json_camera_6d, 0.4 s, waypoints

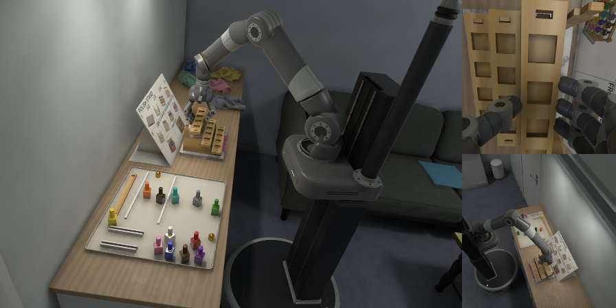R -155 -173 1557, -15 81 56, -99 -16 -2, 40, tips 0 -33 175, 30 31 178, 0 31 178, -30 30 178. Base. Camera 1687, 13 -81 -57
{"arm": {"position": [-0.155, -0.173, 1.557], "rotation": [-0.072, 0.557, -0.827, -0.986, -0.165, -0.025], "gripper": 0.040, "thumb": [0.000, -0.033, 0.175], "index": [0.030, 0.031, 0.178], "middle": [0.000, 0.031, 0.178], "ring": [-0.030, 0.030, 0.178]}, "base": [0.000, 0.000, 0.000]}

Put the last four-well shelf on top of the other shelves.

{"arm": {"position": [-0.156, -0.169, 1.557], "rotation": [-0.066, 0.558, -0.827, -0.985, -0.169, -0.035], "gripper": 0.025, "thumb": [0.000, -0.009, 0.167], "index": [0.030, 0.017, 0.174], "middle": [0.000, 0.017, 0.174], "ring": [-0.030, 0.016, 0.174]}, "base": [0.000, 0.000, 0.000]}
